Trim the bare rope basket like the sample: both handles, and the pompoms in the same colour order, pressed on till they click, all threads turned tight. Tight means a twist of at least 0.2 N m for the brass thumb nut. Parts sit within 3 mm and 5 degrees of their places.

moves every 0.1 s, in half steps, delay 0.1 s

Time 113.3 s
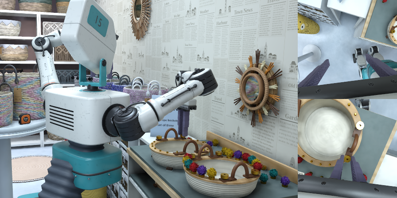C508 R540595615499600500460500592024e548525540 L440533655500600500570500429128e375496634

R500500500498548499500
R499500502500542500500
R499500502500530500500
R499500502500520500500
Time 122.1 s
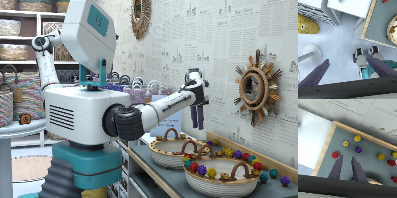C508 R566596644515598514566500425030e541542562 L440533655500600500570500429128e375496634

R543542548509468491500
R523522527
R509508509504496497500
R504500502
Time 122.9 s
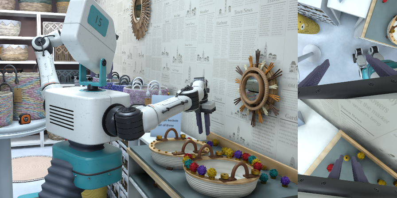C508 R572603650516597520577500436030e539546565 L440533655500600500570500429128e375496634

R498538499
R498538499
R500532500
R501526498
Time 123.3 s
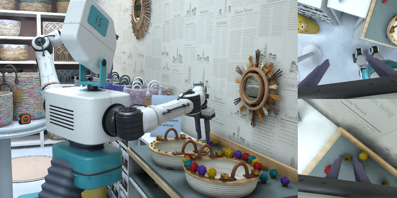C508 R572611650516597520577500436037e540550564 L440533655500600500570500429128e375496634

R500516500
R500510500
hold
hold
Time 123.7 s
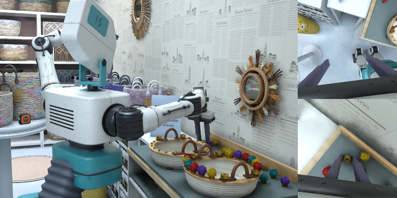C508 R572613650516597520577500436037e541552564 L440533655500600500570500429128e375496634

R500500500
hold
R500500500500500500463
hold
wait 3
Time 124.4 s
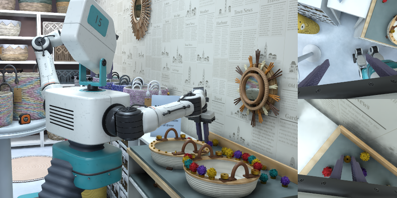C508 R572613650516597520577500436024e541552564 L440533655500600500570500429128e375496634

hold
R499496497
R498470490
R495440478
R491422451
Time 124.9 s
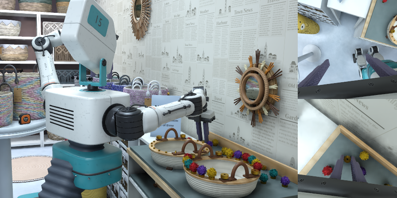C508 R571609648517597520577500436024e543548561 L440533656500600500570500429128e375496634

R485422421
R481432402499498502500e549454399
R479446392
R478458387
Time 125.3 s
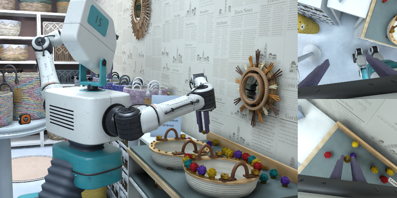C508 R568593630517596521577500436024e554538539 L440533655500600500570500429128e375496634

R478464385
R477470384497498501500
R476474381
R477480379
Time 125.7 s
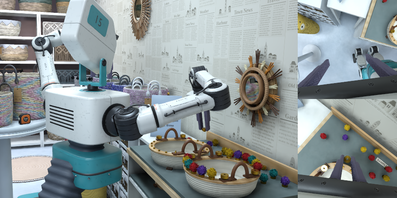C508 R563585605517596521578500437024e559537515 L440533655500600500570500429128e375496634

R478484380
R478490380
R478496382498498504500e481518393
R479506394
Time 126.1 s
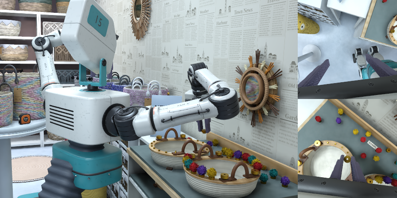C508 R559582578517596521578500437024e557541490 L440533655500600500570500429128e375496634

R482518413
R491532451
R497538483
R501526498498500499500
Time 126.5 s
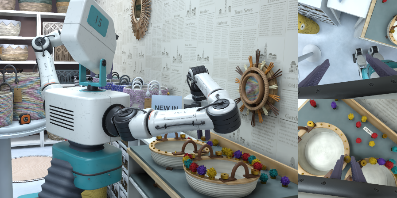C508 R556587563516597521578501438024e554546478 L440533655500600500570500429128e375496634

hold
hold
hold
R496510505
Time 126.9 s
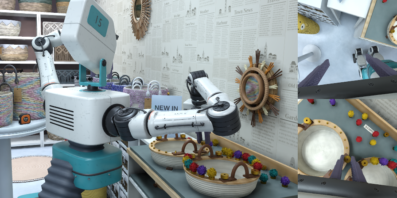C508 R556589563516597520578500438024e554547478 L440533655500600500570500429128e375496634

R494518508500502500500
R497518505
R499516502
R500514500
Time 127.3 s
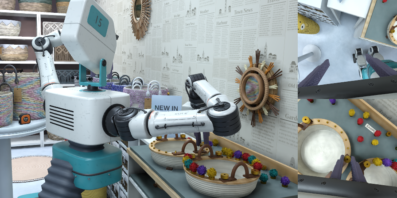C508 R555593564516597520578500437024e554547479 L440533655500600500570500429128e375496634

R500512500
R500510500
R500506500500506500500
R500506500500534500500
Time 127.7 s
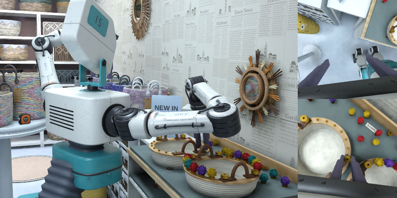C508 R555595564517596520577500436024e554548479 L440533655500600500570500429128e375496634

R500506500499564502500
R500506500499576502500e512476539
R501506498501580503500
R501506498501580503500
